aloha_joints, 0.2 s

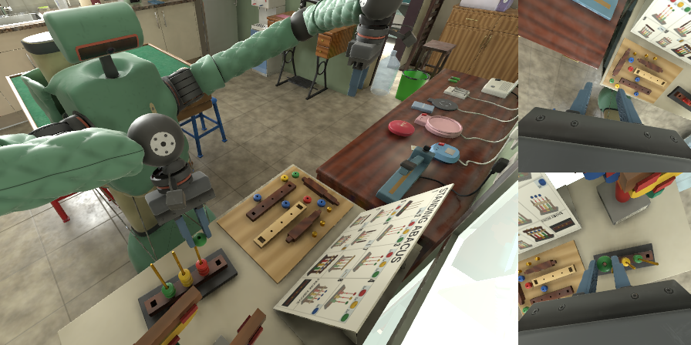R joints 134 52 -112 129 -84 85 92, 621 -209 233, 36 -12 -92, -32 -95 0, 26. L joints 123 54 -95 99 113 -108 48, 716 330 364, 0 0 -100, 0 -100 0, 44. Torso joints 450. Camera 876 -355 675, -41 58 -70, 81 58 0
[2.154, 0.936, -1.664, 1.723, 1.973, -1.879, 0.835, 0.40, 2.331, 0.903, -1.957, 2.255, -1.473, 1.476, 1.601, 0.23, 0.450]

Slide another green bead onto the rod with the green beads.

[2.154, 0.935, -1.664, 1.723, 1.972, -1.879, 0.834, 0.40, 2.380, 1.042, -1.964, 2.324, -1.462, 1.534, 1.535, 0.01, 0.450]
